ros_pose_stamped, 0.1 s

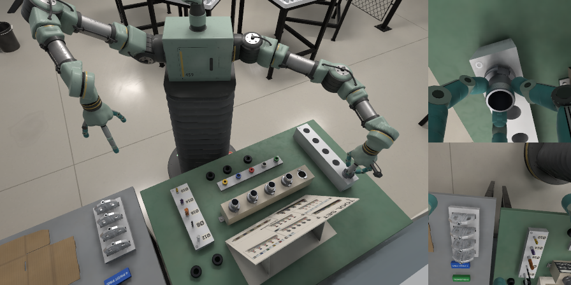R 397 -335 318, 0 0 -100, 0 100 0, 142, tips 0 -82 147, 71 41 147, -71 41 147. L 459 644 121, 0 0 -100, 62 -78 0, 31, tips 0 23 146, 20 -11 146, -21 -12 146. Base. Camera 980 32 1044, -59 2 -80, 3 100 1
right_pose: {position: {x: 0.3971, y: -0.3350, z: 0.3183}, orientation: {x: 0.000, y: -1.000, z: 0.000, w: 0.001}}
right_gripper: {position: 0.1421}
right_thumb: {thumb_x: 0.0000, thumb_y: -0.0818, thumb_z: 0.1467}
right_index: {index_x: 0.0707, index_y: 0.0408, index_z: 0.1467}
right_middle: {middle_x: -0.0707, middle_y: 0.0408, middle_z: 0.1467}
left_pose: {position: {x: 0.4585, y: 0.6438, z: 0.1211}, orientation: {x: 0.944, y: 0.329, z: -0.002, w: 0.000}}
left_gripper: {position: 0.0310}
left_thumb: {thumb_x: 0.0000, thumb_y: 0.0234, thumb_z: 0.1463}
left_index: {index_x: 0.0195, index_y: -0.0114, index_z: 0.1464}
left_middle: {middle_x: -0.0211, middle_y: -0.0123, middle_z: 0.1462}
base: {forward: 0.0000, left: 0.0000, turn_left: 0.000}

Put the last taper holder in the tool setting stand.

right_pose: {position: {x: 0.3972, y: -0.3349, z: 0.3184}, orientation: {x: 0.000, y: -1.000, z: -0.001, w: 0.001}}
left_pose: {position: {x: 0.4583, y: 0.6434, z: 0.1203}, orientation: {x: 0.944, y: 0.329, z: -0.002, w: 0.000}}
left_gripper: {position: 0.0262}
left_thumb: {thumb_x: 0.0000, thumb_y: 0.0244, thumb_z: 0.1463}
left_index: {index_x: 0.0178, index_y: -0.0103, index_z: 0.1465}
left_middle: {middle_x: -0.0167, middle_y: -0.0100, middle_z: 0.1462}
base: {forward: -0.0001, left: 0.0001, turn_left: 0.000}
